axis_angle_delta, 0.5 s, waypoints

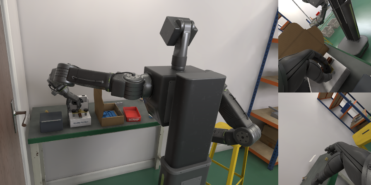R 289 -262 89, 96 28 5, 28 -96 4, 81, tips 13 -10 103, 18 89 104, 3 90 105, -11 90 102, -24 88 86. L 482 408 102, 0 0 -100, 27 96 0, 26, tips 13 -20 105, 20 -59 105, 5 -57 104, -8 -33 55, -18 -33 50. Base. Camera -693 540 653, 85 -41 -34, -40 -91 8

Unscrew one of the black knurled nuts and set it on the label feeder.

right position: 0.0 0.0 0.0; rotation: -0.53 -0.85 0.02 0.2; index: 0.0 0.0 0.0; ring: 0.0 0.0 0.0
left position: -0.1 0.0 -0.2; rotation: 0.19 0.14 0.97 2.0; gripper: 1.9; thumb: 0.0 -0.3 0.0; index: -0.1 0.3 0.0; middle: 0.0 -0.1 0.2; ring: 0.0 0.0 -0.1; little: 0.0 -0.1 -0.1
base: 0.0 0.0 0.0
